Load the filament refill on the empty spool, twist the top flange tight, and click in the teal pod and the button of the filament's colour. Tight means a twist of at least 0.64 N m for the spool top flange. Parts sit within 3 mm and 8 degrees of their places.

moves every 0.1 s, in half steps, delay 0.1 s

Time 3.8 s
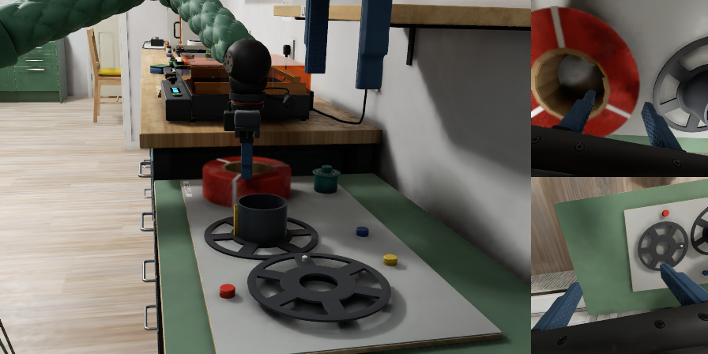C516 R518515382500600500471500596110e422498309 L494580517500600499503499400066e429481617

L500512502
L498502500
hold
hold
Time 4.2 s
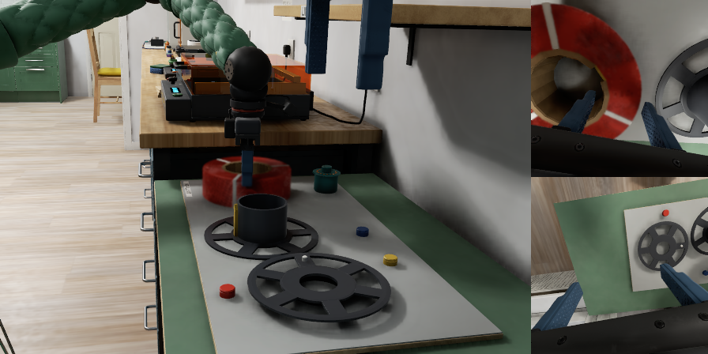C516 R518515382500600500471500596110e422498309 L494582517501600500503500400066e430482617

R496496502500500500460 L498498502500500500460
R498496502500500500460 L498498502500500500460
R498496502500500500460 L498498502500500500460
R498496502500500500460 L498496502500500500460
R496496502500500500460 L498496502500500500490
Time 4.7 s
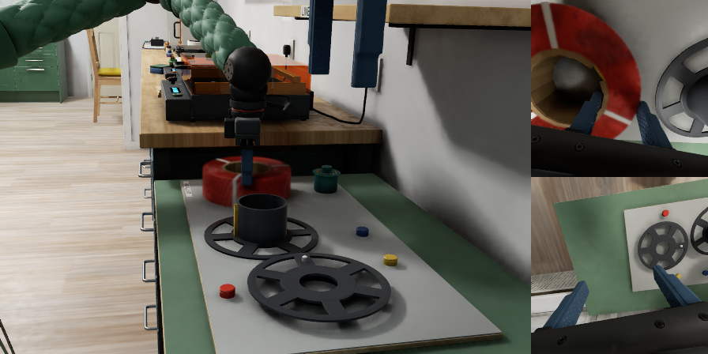C516 R518515382500600500471500596070e422498309 L494582517500600500503500400049e430482617

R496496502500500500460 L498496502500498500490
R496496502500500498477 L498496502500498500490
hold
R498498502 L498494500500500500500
